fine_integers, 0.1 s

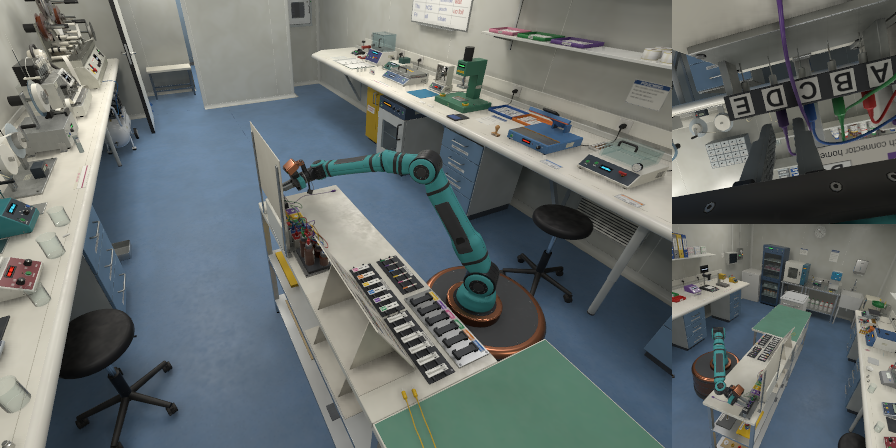R 840 -649 89, 96 7 -26, -7 100 1, 20. Camera 1104 882 981, -28 -76 -59, -94 35 -1
84048,-64855,8889,-585,18367,555,2037

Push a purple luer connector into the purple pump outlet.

78443,-64646,11548,-697,19594,596,2037
